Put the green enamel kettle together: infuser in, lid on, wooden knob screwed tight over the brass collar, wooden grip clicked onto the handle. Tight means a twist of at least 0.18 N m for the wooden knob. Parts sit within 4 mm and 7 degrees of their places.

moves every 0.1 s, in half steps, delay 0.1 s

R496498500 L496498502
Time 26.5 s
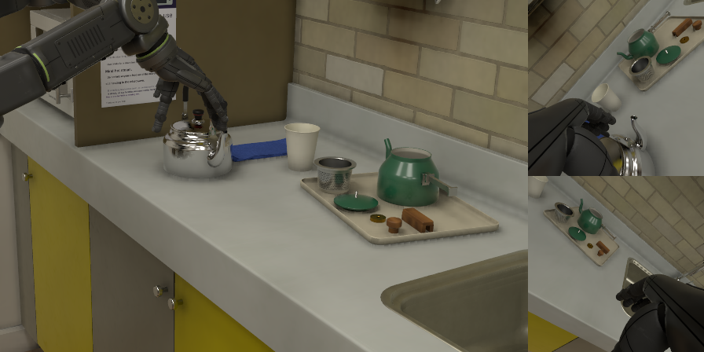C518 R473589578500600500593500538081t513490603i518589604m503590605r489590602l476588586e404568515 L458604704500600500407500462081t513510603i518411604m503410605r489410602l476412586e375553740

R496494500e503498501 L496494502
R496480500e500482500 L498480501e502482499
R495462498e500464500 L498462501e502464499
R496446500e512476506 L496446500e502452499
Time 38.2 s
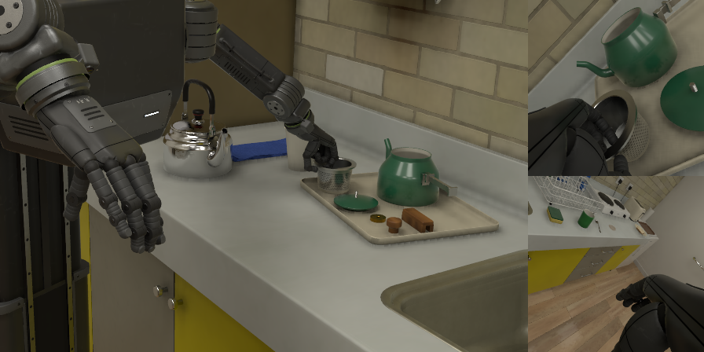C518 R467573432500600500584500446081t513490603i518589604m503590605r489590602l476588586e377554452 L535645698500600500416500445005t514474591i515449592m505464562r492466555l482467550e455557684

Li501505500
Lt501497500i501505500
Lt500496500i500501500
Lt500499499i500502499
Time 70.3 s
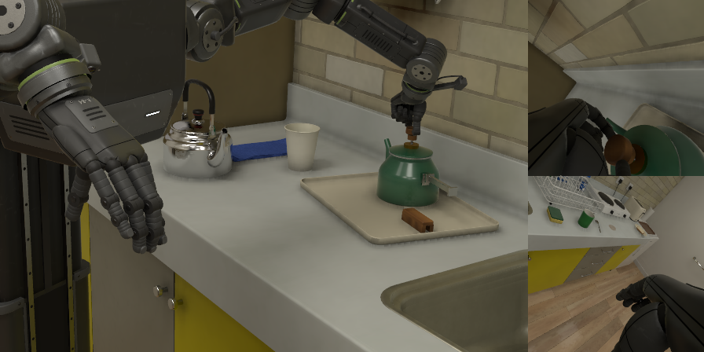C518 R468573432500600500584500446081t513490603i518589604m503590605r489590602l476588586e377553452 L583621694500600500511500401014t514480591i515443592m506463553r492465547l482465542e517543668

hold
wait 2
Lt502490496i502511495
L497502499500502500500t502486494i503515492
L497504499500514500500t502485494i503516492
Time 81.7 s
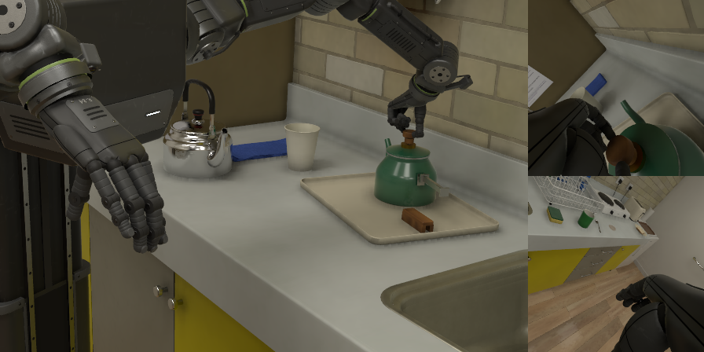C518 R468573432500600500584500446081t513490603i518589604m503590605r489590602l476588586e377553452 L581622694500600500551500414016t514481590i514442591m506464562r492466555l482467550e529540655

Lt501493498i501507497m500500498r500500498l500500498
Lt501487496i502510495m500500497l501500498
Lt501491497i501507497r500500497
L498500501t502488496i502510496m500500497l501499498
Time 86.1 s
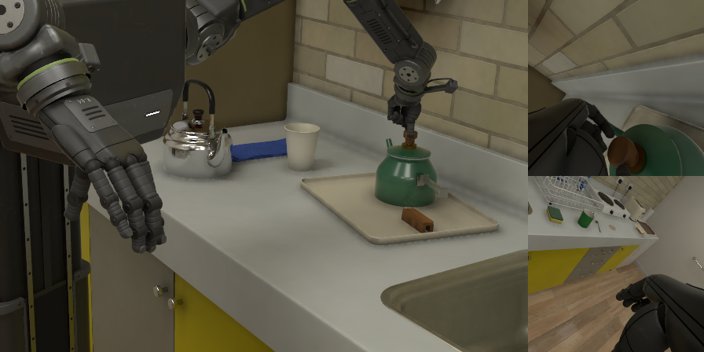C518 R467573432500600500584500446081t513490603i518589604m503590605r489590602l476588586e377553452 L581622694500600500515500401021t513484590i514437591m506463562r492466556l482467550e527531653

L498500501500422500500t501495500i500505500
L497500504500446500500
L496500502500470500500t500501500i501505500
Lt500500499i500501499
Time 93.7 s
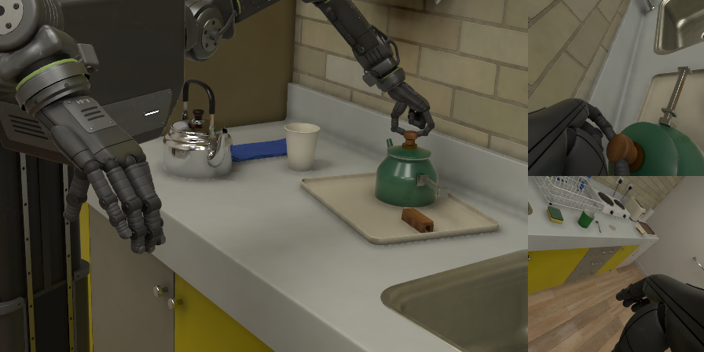C518 R467573432500600500584500446081t513490603i518589604m503590605r489590602l476588586e377553452 L583622694501600500406500534013t513479591i515443591m506462553r492464547l482465542e514534668

L500506496500578500500t500496499i500504499
L498506496500558500500t500501500i500499500
L496502500500534500500i500498500
L496498500500512500500t499502500i500498500
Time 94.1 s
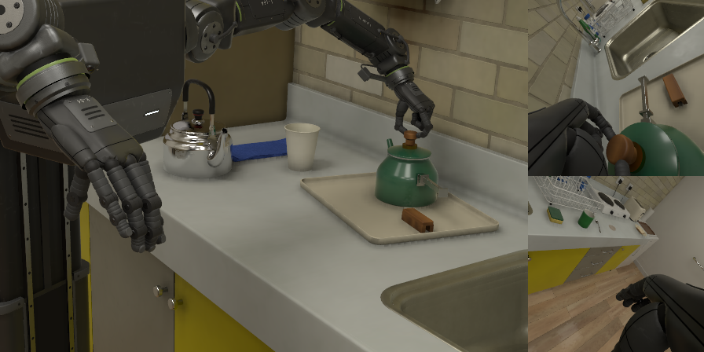C518 R467573432500600500584500446081t513490603i518589604m503590605r489590602l476588586e377553452 L583623694500600500431500572015t514480591i515443591m506462553r492464547l482465542e516550670

L496496500500488500500t499503500i500498500
L496494500500466500500t499504500i500496500
L492496502500436500500t500504500i500497500
L491496504500410500500t500501500i499498500m500501503r500501502l500500502
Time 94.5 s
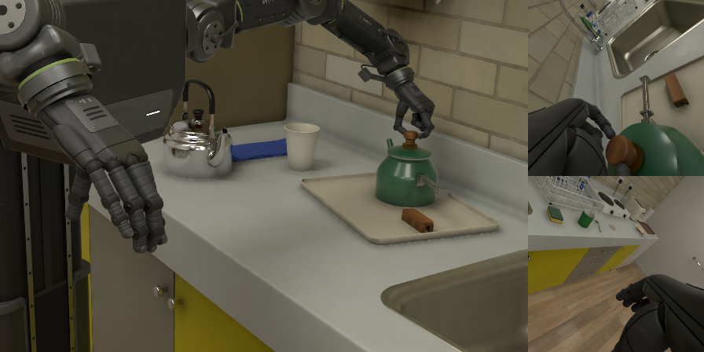C518 R467573432500600500584500446081t513490603i518589604m503590605r489590602l476588586e376553452 L583622693500600500421500561021t513484591i515438591m506462553r492464547l482465542e515544669

L489496505500388500500t501500500i499499500m500500505r500502505l500501502
L488498503500374500500m500500505r500500504l500502505
L488498499500368500500m500500505r500500503l500501503
L490498498500368500500m500501504r500500502
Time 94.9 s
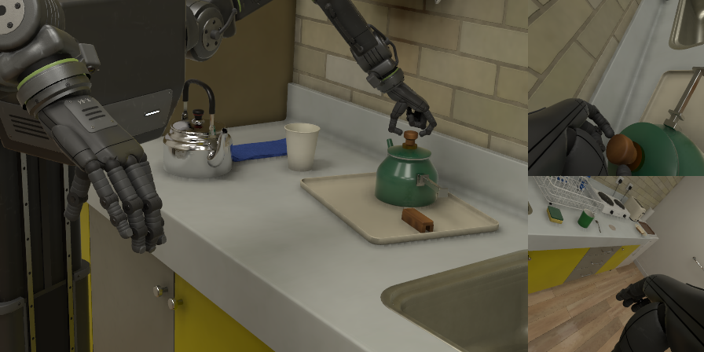C518 R467573432500600500584500446081t513490603i518589604m503590605r489590602l476588586e376553452 L582622694500600500400500501021t513484591i514438591m506463558r492465551l482467546e513531667

L494496496501370502500m500501503l501500501
L496496497501372502500r500500502
L502500495502378499500l500500501
L502504490502382499500r500500502l500500501
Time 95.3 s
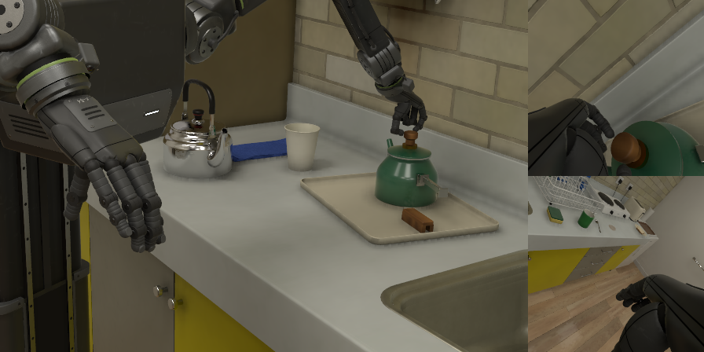C518 R467573432500600500584500446081t513490603i518589604m503590605r489590602l476588586e377553452 L581621695500600500430500428021t513484591i514438591m506464562r492466553l482467548e520522656

L503504492500380500500l500500501
L498502496498376501500l500500501
L499502498498380501500l500500501e532566498
L499500498498390501500t500499500l500500502
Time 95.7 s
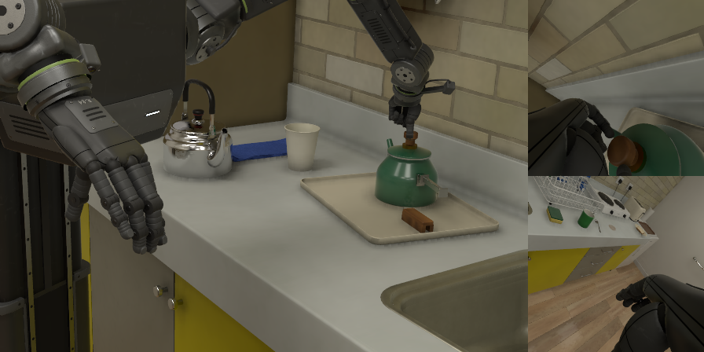C518 R467573432500600500584500446081t513490603i518589604m503590605r489590602l476588586e376552452 L581622694500600501499501400021t513484591i514438591m506464562r492466555l482467549e527526650

L501500497498412501500t501495500i501505500
L500500500500436500500
L496500502500462500500i500505500
L495498503499482498500t500501500i499500500
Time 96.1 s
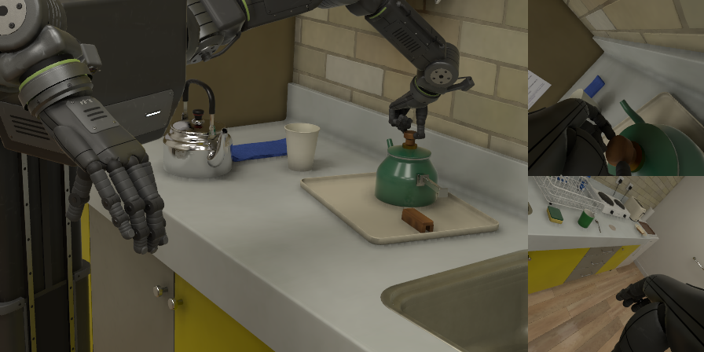C518 R468573432500600500584500446081t513490603i518589604m503590605r489590602l476588586e377553452 L582622693499600500549500413015t514481591i515442591m506464562r492466555l482467550e532538649

L496498502499494498500t500497498i500504498l500500499
Lt500492497i501508497m500500498r500500497l501500498
Lm500500497
Lt500495499i500504499l501500498
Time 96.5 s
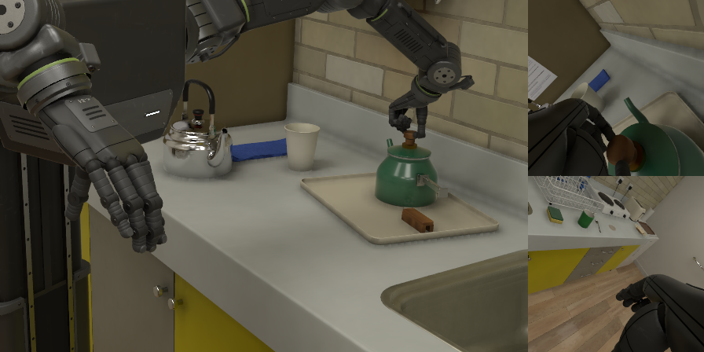C518 R467573432500600500584500446081t513490603i518589604m503590605r489590602l476588586e377553452 L581622693500600500553500415014t514480590i514444591m506464561r492466554l482467549e533540649

L498500501i501504498m500500497r499500498l500500498
L498504501t501492498i501508498r499500498l500500498
L498508501500510500500t501492497i501508497m500500497r500500498l500500498
L498508501500522500500t501491497i502509497r500500498l500500498
L498510501500544500500t501489496i502511496m500500497r500499498e491468500
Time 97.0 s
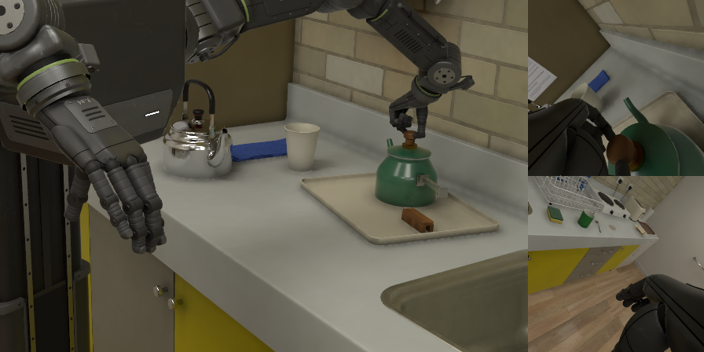C518 R467573432500600500584500446081t513490603i518589604m503590605r489590602l476588586e377553452 L581622693500600500552500414013t514479591i514443591m506464557r491466551l482467546e533540649

L498508501500566500500t500488496i502512496r500499498l500499498e485452501
Re500500500 L498508501498588501500t500487495i502514494m500499498r500499498e479442502
L498508501498602501500t501485494i503515493l500499498
L498508501498610501500i503516493r500499499
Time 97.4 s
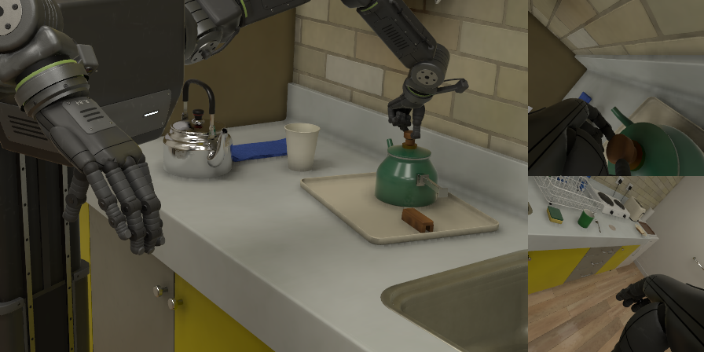C518 R467573432500600500584500446081t513490603i518589604m503590605r489590602l476588586e377554452 L581622694500600501518501402013t514479590i514443591m506463554r492465548l482466544e530532650

L499508503500614500500m500499499l500499499
L499506503500616500500
L496506502499616503500
L496508502497616504500
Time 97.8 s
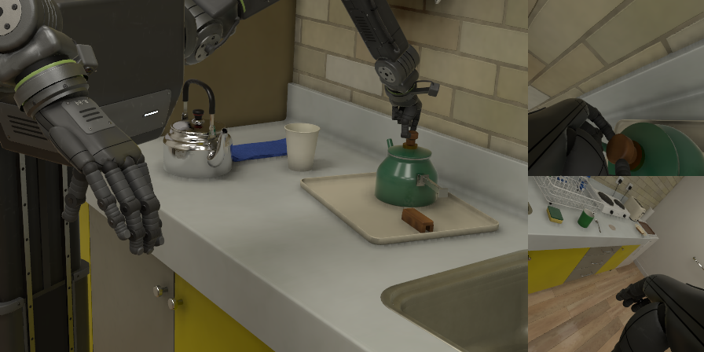C518 R467574432500600500584500446081t513490603i518589604m503590605r489590602l476588586e377553452 L582622694501600501443502418014t515479590i514443591m506462553r492464547l482465543e523523653

L496508502499616503500
L496508502498616501500
L496508500500616500500
L497508499500616500500
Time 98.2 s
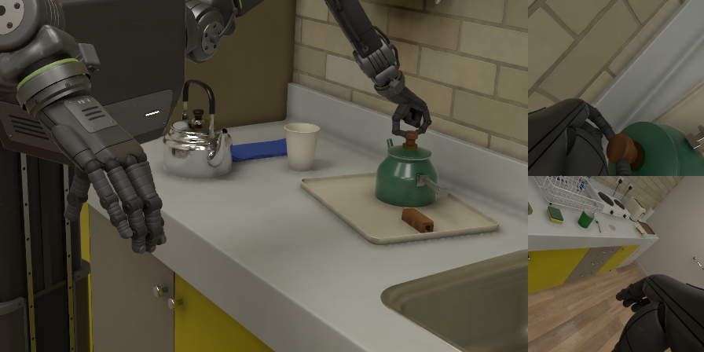C518 R467573432500600500584500446081t513490603i518589604m503590605r489590602l476588586e377553452 L582622694500600500406500466014t515479591i514443591m506462552r492464547l482465543e514526664

L500508500500616500500
L500508500500612500500
L501508497500604500500i503515493
L499506498500586500500t500493498i501507498
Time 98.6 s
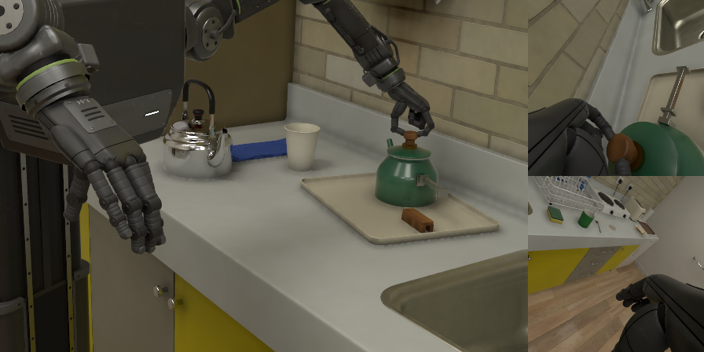C518 R467573432500600500584500446081t513490603i518589604m503590605r489590602l476588586e377553452 L583622694501600500407500536014t515479591i514443591m506462552r492464547l482465543e513537669

L499504498500566500500t500501500i500501500
L497502499501542502500i500499500
L496500500t500502500i500498500
L496496500500496500500t500502500i500497500
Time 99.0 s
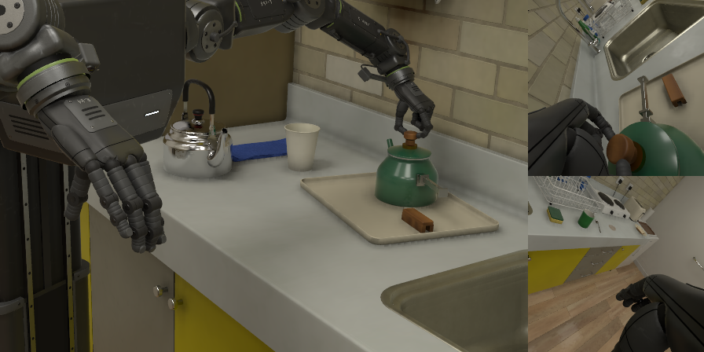C518 R467573432500600500584500446081t513490603i518589604m503590605r489590602l476588586e377553452 L583623694500600500431500573015t515480591i514443591m506462552r492464547l482465543e515552670

L494494501499476498500t499504500i499497500
L494494501499448498500t499504500i499497500
L492496502500420500500t499502500m500500502r500501501l500501501
L490498503500396500500i500498500m500501505r500501504
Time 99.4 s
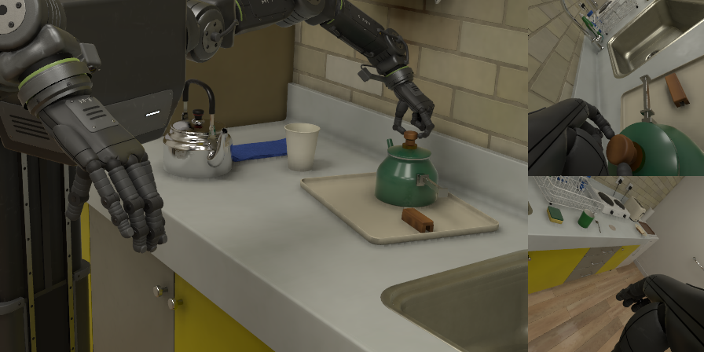C518 R467573432500600500584500446081t513490603i518589604m503590605r489590602l476588586e377553452 L583622694501600500420500560021t514484591i514439591m506462553r492464547l482465543e514542670

L488498503500380500500r500501503l501502504
L487498502500370500500m500500505r500501506
L489498501500368500500m500500505l501501503
L492496497500374500500l500501502
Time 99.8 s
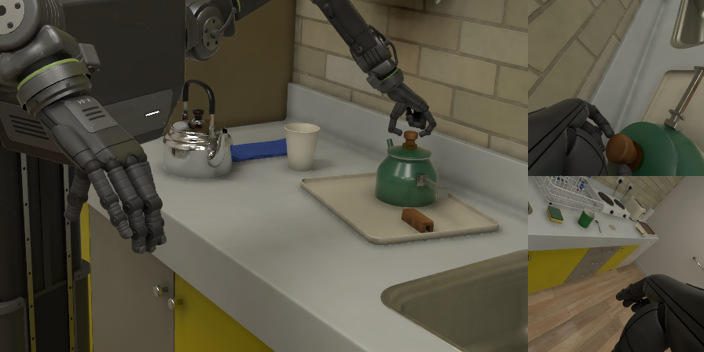C518 R467573432500600500584500446081t513490603i518589604m503590605r489590602l476588586e377553452 L582622694500600500400500500022t514484591i514437591m506463558r492466551l482467546e512530667

L496496495501386502500r500500502
L498498496501398502500m500500501l500500501e599478379
Re500500500 L502502495502412499500l500500501
L505504491502424499500
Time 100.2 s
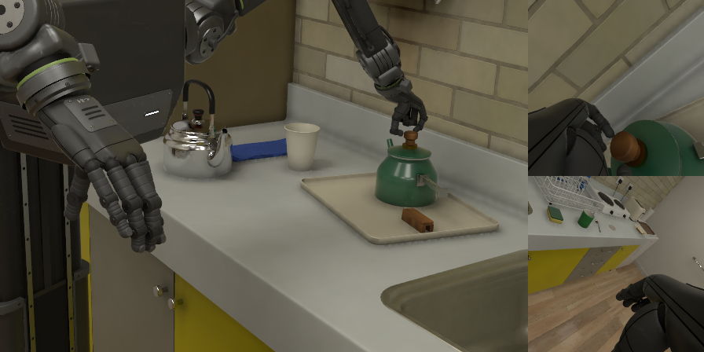C518 R467573432500600500584500446081t513490603i518589604m503590605r489590602l476588586e377554452 L581622695500600500431500427022t514484591i514437591m506463562r492466555l482468548e526522648

L505502491500434500500l500500501
L498502496498434501500
L498500501498418501500
L500500500500394500500l500499501e521548501
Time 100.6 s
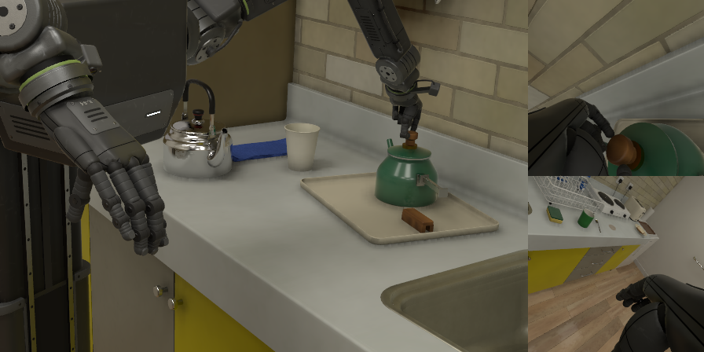C518 R468573432500600500584500446081t513490603i518589604m503590605r489590602l476588586e376553452 L581622694500600500469500405022t514484591i514437591m506463562r492466555l482468549e529524646

Re502506499 L501500497500388500500
L498500496500396500500t500498500i500502500
L497500499500418500500t500495500i500505500
L493500503500440500500
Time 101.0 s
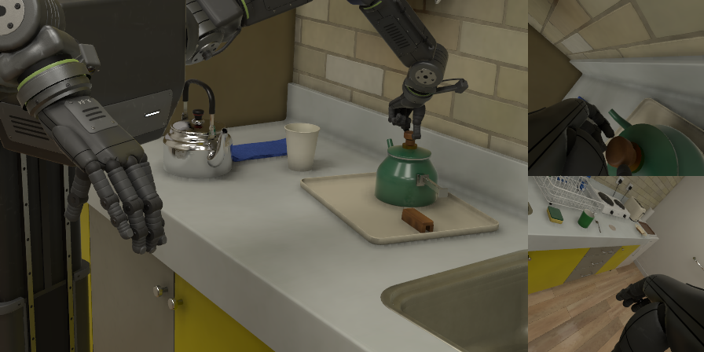C518 R468573432500600500584500446081t513490603i518589604m503590605r489590602l476588586e377554452 L582622693500600500527500404021t514484591i514438591m506463562r492466555l482467550e533532646

L494498505500466500500i501505500
L496498502500484500500t500501500i500501500
L498498501t501496498i501505498m500500499r500500499l501500499
Lt501489496i502509495m500500497r500500497l501500498
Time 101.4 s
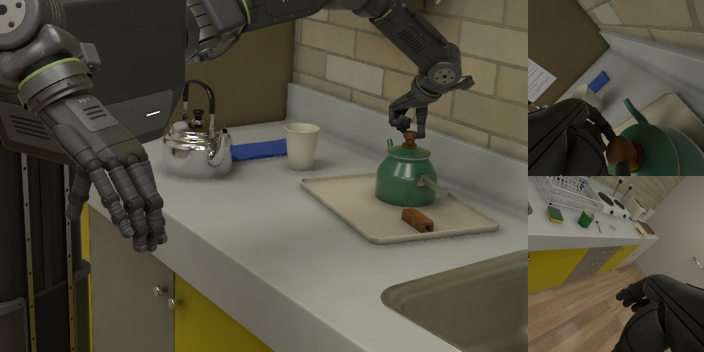C518 R468573432500600500584500446081t513490603i518589604m503590605r489590602l476588586e377553452 L581622694500600500553500415016t513481591i514443592m506463562r492466555l482467550e534539647

Lt501486495i502513494
Lm500500497l500500498
Lt502484494i503514493m500500497r500500498l500500498
Li503515493r500500498
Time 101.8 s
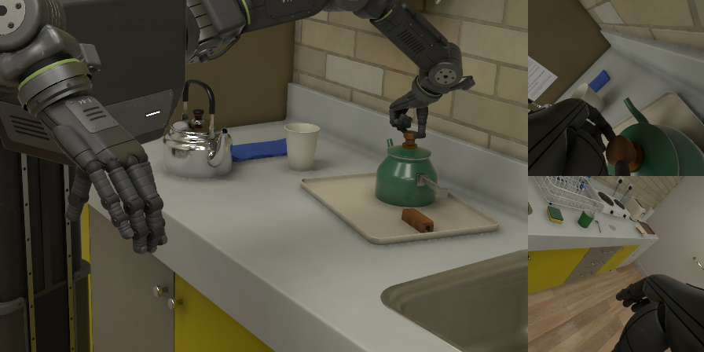C518 R468573432500600500584500446081t513490603i518589604m503590605r489590602l476588586e377553452 L582622693500600500553500415014t514480591i514444591m506463558r492466553l482467548e534539647

L497500504m500500497r500500498l500500498
Lr500500498
hold
Lm500500498r500500498l500499498
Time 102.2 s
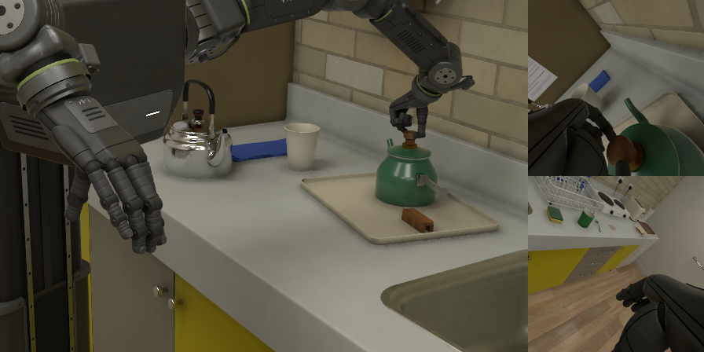C518 R467573432500600500584500446081t513490603i518589604m503590605r489590602l476588586e377553452 L581622694500600500553500415014t514480591i515444592m506463555r492466550l482467546e534539647

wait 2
L499504503m500499499r499499499l500499499
L498508501500502500500
L498510501500514500500
L498512501498532501500
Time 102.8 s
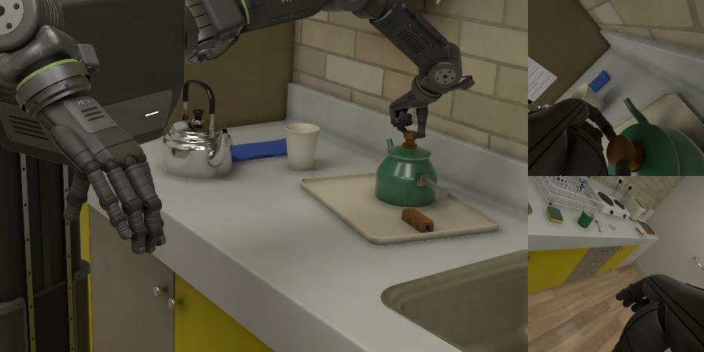C518 R467573432500600500584500446081t513490603i518589604m503590605r489590602l476588586e377553452 L581622693500600501551501414014t514480591i515444591m506462553r491465548l482465543e534539647

L498512501498554501500r500499499e489460496
L498512501498574501500e485448496
L498510501500594500500e482442495
L498510501500606500500e479444497
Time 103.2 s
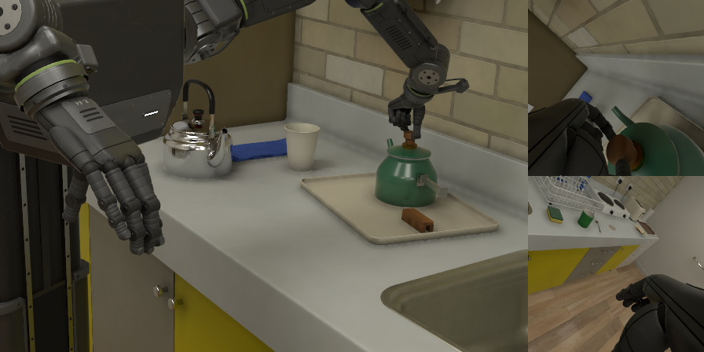C518 R467573432500600500584500446081t513490603i518589604m503590605r489590602l476588586e377554452 L581622694500600501520501402014t515479590i515443591m506462553r491465547l482465543e533533646

L498510501498614501500e483454493
L499510503498614501500e488470494
L496508502499604503500
L494510501497592504500
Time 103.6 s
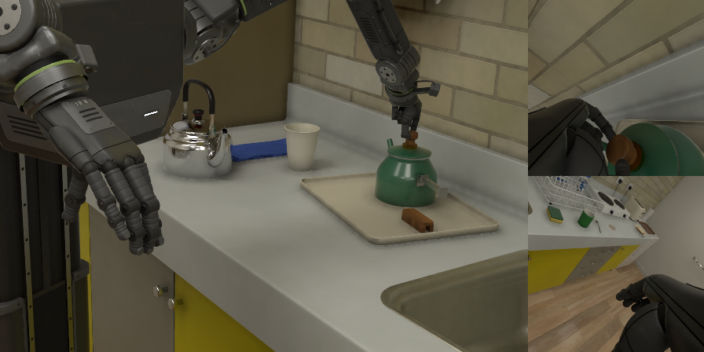C518 R467574432500600500584500446081t513490603i518589604m503590605r489590602l476588586e377554452 L582622694501600501453502412014t514479590i515443591m506462553r491465547l482465543e529524646

L494510501497590504500
L495510503498598501500
L496510500498608501500
L496510502500614500500
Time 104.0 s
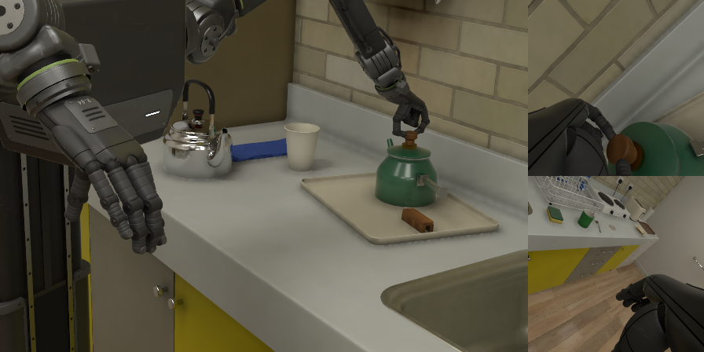C518 R467573432500600500584500446081t513490603i518589604m503590605r489590602l476588586e377554452 L582622694500600500408500460014t515479591i515443591m506462553r491465547l482465543e515525663

L498510501500616500500e471560550
Re498496501 L498510501500616500500
L498510501500614500500
L498510501500606500500
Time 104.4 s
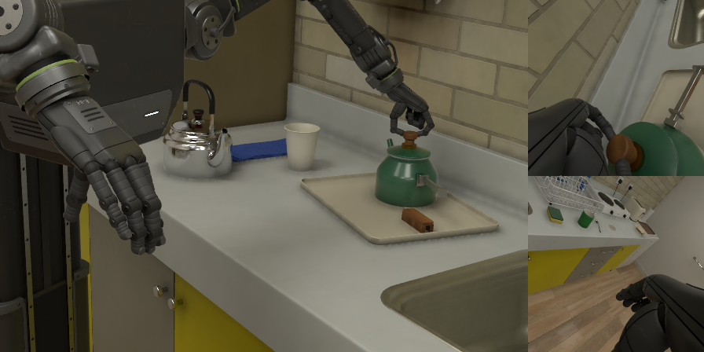C518 R467573432500600500584500446081t513490603i518589604m503590605r489590602l476588586e377554452 L582622694501600500405501530014t515479591i515443591m506462553r491465547l482465543e512536670

L499510498500592500500t500490496i501510496
L499508498501574502500t500498499i500503499
L497506499499552503500t500501500i500499500
L496502502499528503500t500502500
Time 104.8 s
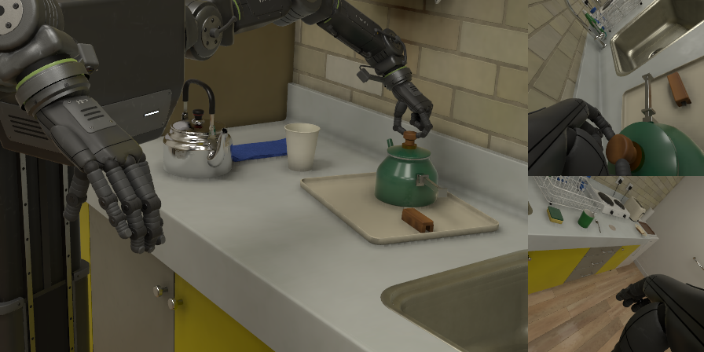C518 R467573432500600500584500446081t513490603i518589604m503590605r489590602l476588586e377554452 L583623694501600500428500569014t515479590i514443591m506462553r491465547l482465543e514548671

L496498502500506500500t499503500i500498500
L496494500500484500500t499503500i500498500
L494494501499462498500t499503500i500496500
L494496501499432498500m500501503r500500502l500501502
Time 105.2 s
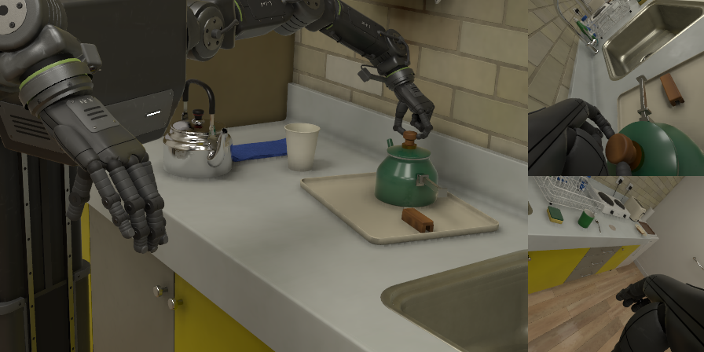C518 R468573432500600500584500446081t513490603i518589604m503590605r489590602l476588586e377554452 L583623694500600500429500570019t514483590i514440591m506462553r491465547l482465543e515552671

L493498503500404500500m500502506r500501503
L488498503500384500500i499499500m500502506r500502504l500502505
L487498502500374500500m500500505r500501505
L488496499500368500500m500500504l500500503
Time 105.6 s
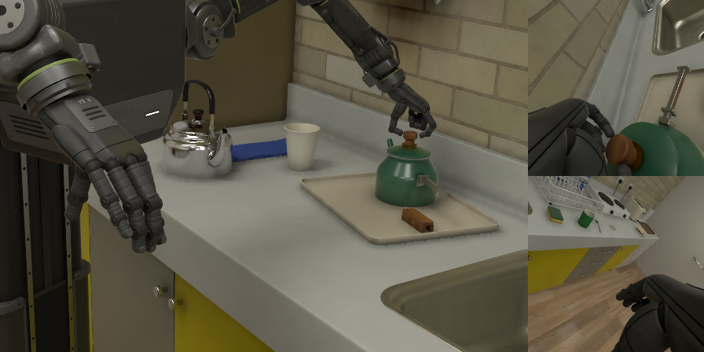C518 R467573432500600500584500446081t513490603i518589604m503590605r489590602l476588586e377554452 L582623694500600499400500508021t514484590i514437591m506464559r492466552l481467548e511532669

L492496497501370502500r500499503l501500501
L495496498501380502500r500500502l501500501
L498498496501390502500e590470392
L502500495502402499500l500500501e592490387
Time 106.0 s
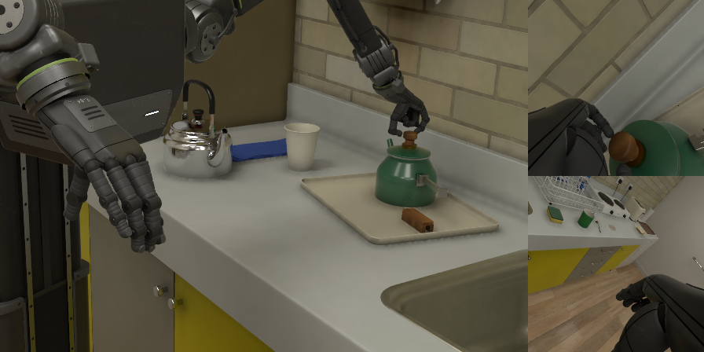C518 R467573432500600500584500446081t513490603i518589604m503590605r489590602l476588586e377554452 L581622695500600499418500443021t514484590i514437591m506464562r492466555l482467549e516524661

L503504492502412499500
L501504493502420499500e534514464
L498502496500416500500
L497500499498400501500
